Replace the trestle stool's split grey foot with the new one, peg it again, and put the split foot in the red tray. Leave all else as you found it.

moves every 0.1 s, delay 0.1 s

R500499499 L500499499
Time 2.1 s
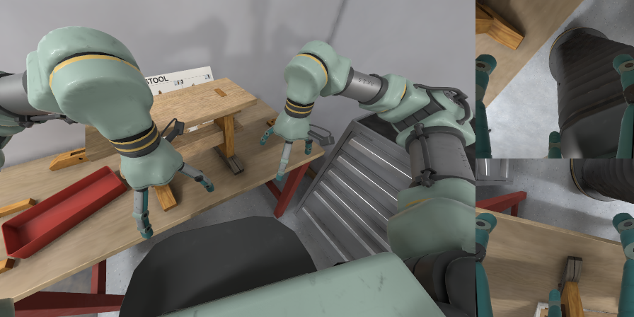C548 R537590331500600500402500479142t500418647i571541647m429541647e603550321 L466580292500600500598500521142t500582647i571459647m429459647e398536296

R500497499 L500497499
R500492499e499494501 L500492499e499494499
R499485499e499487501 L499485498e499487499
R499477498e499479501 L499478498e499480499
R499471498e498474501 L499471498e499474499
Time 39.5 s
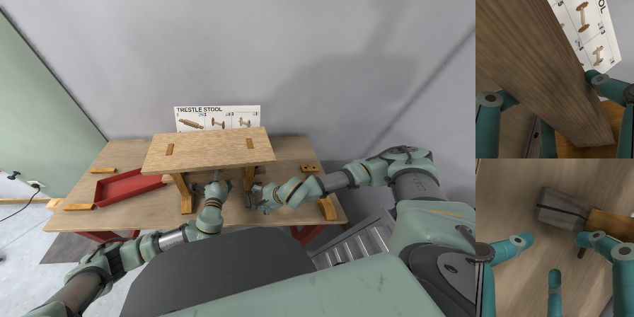C549 R528655331475588541507459591058t500463646i532518647m468519647e609581311 L484638348507520598501402520050t500547646i515479642m485479642e414627266

R486496494499498491500t500496500i504502500m497502500 L494490498500500495500t500491499i510506502m490506502
R486496493499498491500 L492488498500500494500t500494500i513505503m488505503
R485496493499497492500t500497500i504502500m496502500 L492486498501500494500t500498500i512505502m488505502
R486496493499498492500 L492486498501500494500t500501500i509504501m490506501
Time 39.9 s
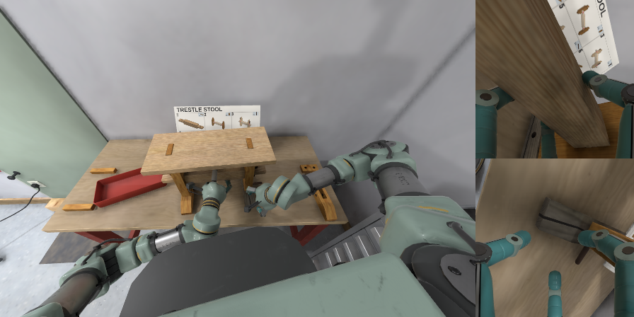C549 R524654329483590540501460592066t500459646i535520647m465521647e600582317 L482636348508520598497402521060t500544646i524476645m476474645e413627265

R487496494499498492500t500497500i503502500m496502500 L493485498501500494500t500504500i507504500m492507500
R487496494499498491500t500497500m498501500 L493485498501500494500t500497500i505501501m494505501
R487496494499498492500t500497500i502502500m498501500 L493485497501500494500i505503501m495508501
R488497494499498493500i502501500 L493486497501500494500i505506501m494512501
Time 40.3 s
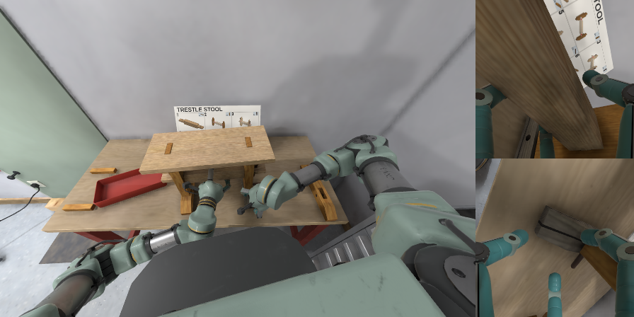C549 R519654327492592538494462592073t500455646i538522647m462522647e589581324 L480633347509519598490402520074t500543646i532469646m470464646e410626263

R491497494499498494500 L492487497501500494500i504509501m495516501
R494497496 L492487497501500494500i503511501m495519501
L493487497501500494500i503512500m495521500
L493487498500500493500i502513500m495523501
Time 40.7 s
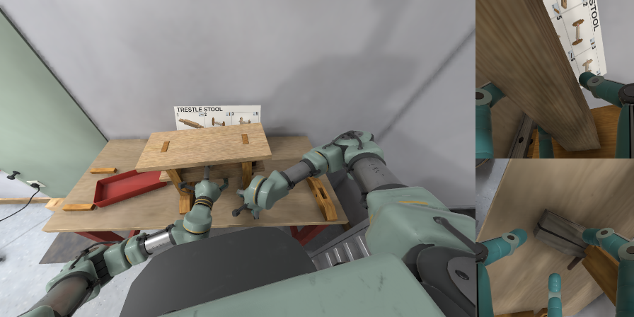C549 R517653326496593537490463592075t500454646i540523647m461523646e583580326 L478631347510517598485403518074t500541646i535471647m468464646e407625262

L493487498500500493500i502514499m495524500
L492488497500500494500i502515499m495523499
L493489497501500494500i502516499m494523499
L494490497501500495500i501517498m495521498
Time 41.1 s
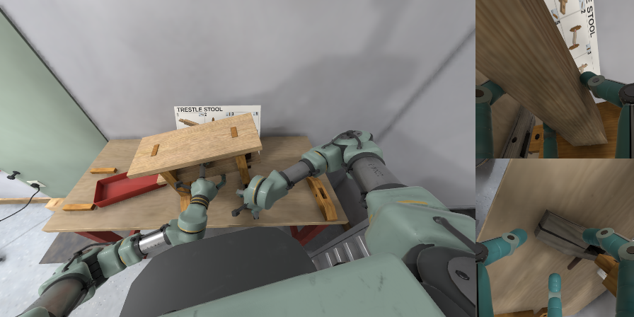C549 R517653326496593537490463592075t500454646i540523647m461523646e583580326 L475628347511516598479404518071t500543646i538475647m467473647e405624261

L495489497500500496500t500497500i499517498m493522498
Lt500496500m493522497
Lt500495500i498516498m492522497
L500494498500501499500t500493500i496516498m492522497
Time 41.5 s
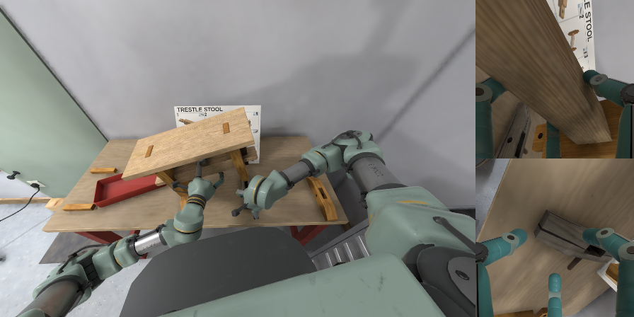C549 R517653326496593537490463592075t500454646i540523647m461523646e583580326 L473626347511515598475405518073t500547647i540478647m465479647e404624260

Lt500491499m493521496
Lt500489499i495516497
L502495498t500488499i494516497
Lt500487498
Lt500486498i493516497
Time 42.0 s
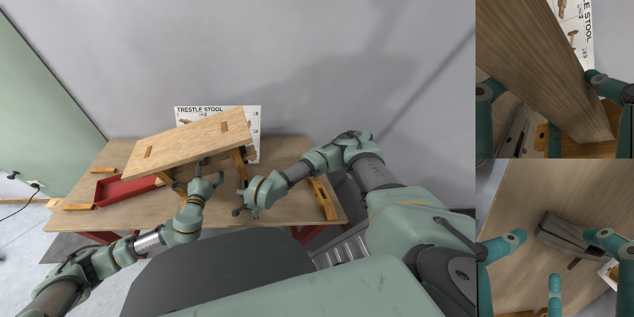C549 R517653326496593537490463592075t500454646i540523647m461523646e583580326 L474626347512515598474405518073t500547647i539479647m463479647e403624260

R501499498 L501495498t500485498
Lt500484498i492516497
Lt500483497m496520496
Lt500482497i491517497
hold
Lt500481496i490517496
Lt500480496i490518496m497521496
R499500499i499500500 Li489518496
R497504500501501500500 Lt500479496m498522497
R495509502500502500500t500502500i497498500m503498500 Li489519496
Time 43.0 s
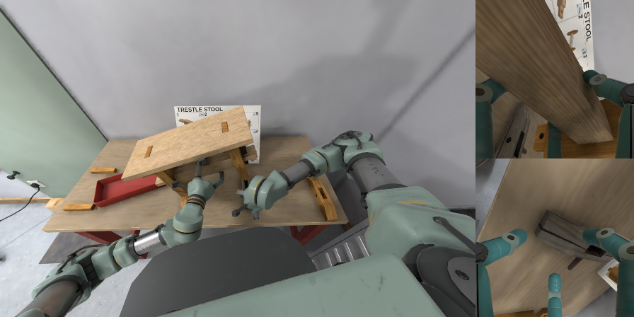C549 R517654326496593537490463592075t500454646i540523647m461523646e583581326 L474626347512515598475405518073t500545647i538478647m463479646e403624260

R494512504500502500500t500506499i492495499m508495499 Lt500478495i488519496
R494514505t500502500i497498500m503498500 Lt500477494m499522496
R495514505501501500500i501500500m499501500 Lt500476494i488520495
R497513504t500504501i496498501m504498501 Li487520495m499523496
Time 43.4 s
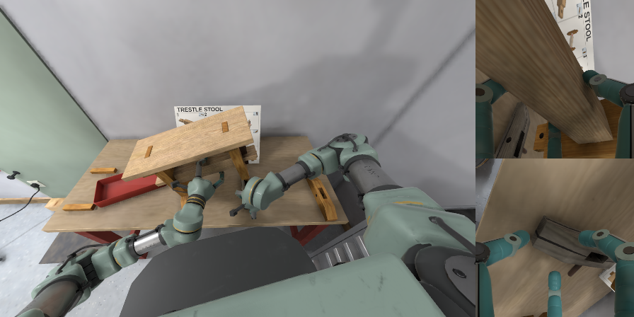C549 R515658328497593537492463593065t500458646i534520646m466520646e581583326 L474626347512515598475405518072t500545647i538477647m463478647e403624260

R499511504i496498500m504498500 Lt500475494i487521495
R500507503 Lm500524496
Rt500505500i495497500m505497500 Lt500474493m500524495
Rt500505500 Li486522494
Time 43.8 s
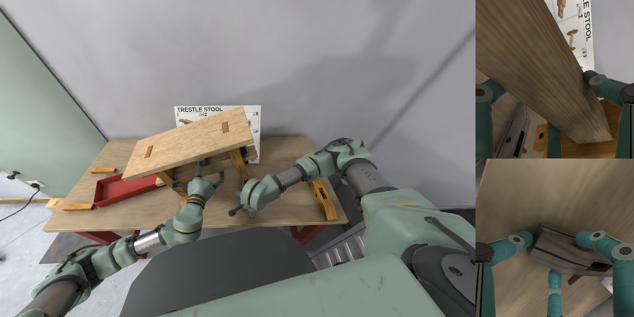C549 R515662329497593537492463592058t500463647i532518647m468518646e581586325 L474626347512515598475405518072t500545647i537477647m463478647e403624260

R500500499t500505500i496498500m504498500 Lt500473493
Rt500499500i495497500m504497500 Li486523494m501525495
Rt500501500i498499500m501499500 Lt500472493
Rt500507498i490495497m509495497 Lt500471492i485524494
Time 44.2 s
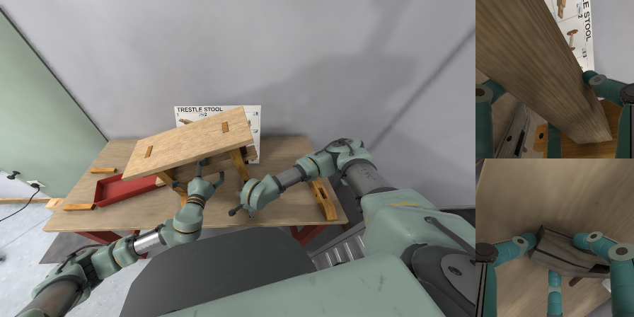C549 R515662330497593537492463592051t500466647i529516647m472516647e581587325 L474626347512515598475405518072t500545647i537477647m463478647e403624260

Rt500515496i482491493m517491493
Rt500519493i477487489m523488489 Lt500470492m502526495
Rt500516494
Rt500512495i477490490m523490490 Lt500469491i485525493m502526494
Rt500510496i477492490m523491490
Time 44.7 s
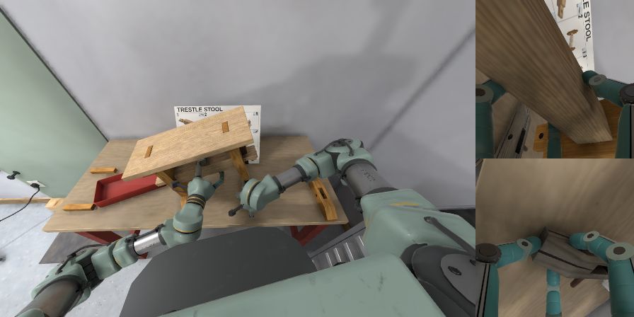C549 R514663330497593537492463592042t500473645i527513646m473513646e581587325 L474626347512515598475405518071t500544647i537477647m463478647e403624260

R500497498 Lt500468491i485526493m503527494
Rm524492490 Lt500468490
Ri476493490 Li484526493
Lt500467490i484527493m503528494
hold
Li484527492
Rt500510497i475494490m525493490 Lt500467489i484528492m504528493
R500497499 Lm504529493
R501494499 Lt500466489
R502491499
R506488499 Li483529491m505529493
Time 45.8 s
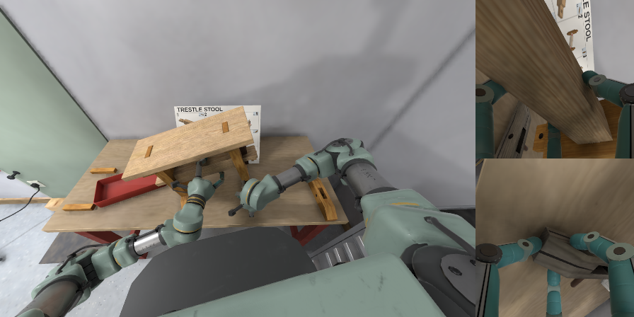C549 R514662330497593537492463592042t500474645i527514646m473514646e581586325 L474626347512515598475405517071t500544647i537477647m463478647e403624260

R511487498t500508497i475494490m525493490 Lm505530493
R519486498
R525485498e525485496 Lt500466488
R533482498 Li483530490
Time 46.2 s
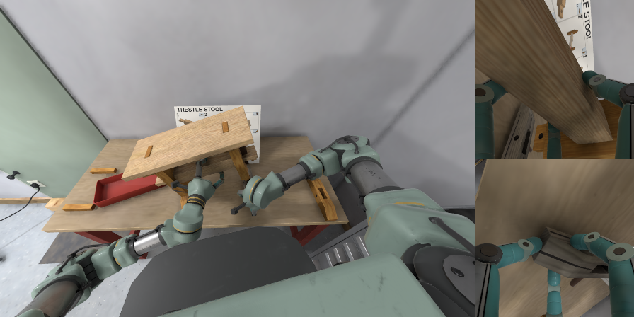C549 R519658330497593537492463593042t500474645i527515646m473515646e586582324 L474626347512515598475405517071t500544647i536478647m463478647e403624260

R538480496t500507498m526494490 Lt500465488m506531492
R545480497
R550483501 Li483531490
R555488506501499500500t500506498i475495490m526493489
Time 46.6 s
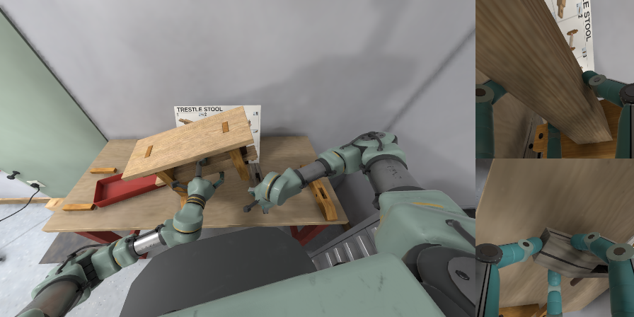C549 R531652329497593537492463593042t500475645i527515646m473515646e601576319 L474626347512515598475405517071t500544647i536478647m463478647e403624260

R559493512t500505498 Lm506532492
R561497515501498500500
R560500516m526494489 Li482532489
R553502514501498500500i474495489e537483463 Lm507532491
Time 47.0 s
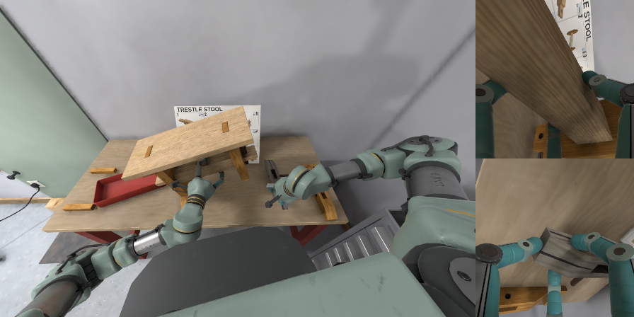C549 R548651333496593537491463592042t500474645i527515646m473515646e616572308 L474626347512515598475405517071t500544647i536478647m463478647e403624260

R544505512 Lt500465487
R529510507t500504499 Lm507533491
R517514504i474495489m526495489
R507517500 Li482533488
